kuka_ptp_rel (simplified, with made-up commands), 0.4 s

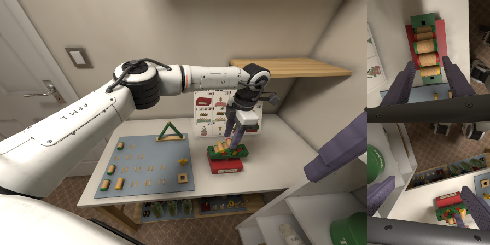R joints 136 51 -96 118 -50 102 -110, 310 -201 384, 0 0 -100, 0 100 0, 128. L joints 98 -2 -98 57 -79 87 -7, 532 -35 182, 0 0 -100, -91 -41 0, 54. Torso joints 371. Base. Head 20 41. Camera 149 29 569, 71 26 -65, 35 -94 0

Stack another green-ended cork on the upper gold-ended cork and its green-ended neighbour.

R: PTP_REL {A1 -0.03, A2 0.12, A3 -0.02, A4 0.04, A5 -0.05, A6 0.01, A7 -0.07}
L: PTP_REL {A1 3.36, A2 16.70, A3 -1.68, A4 23.61, A5 0.47, A6 -2.27, A7 6.26}
L: GRIP(57.0)
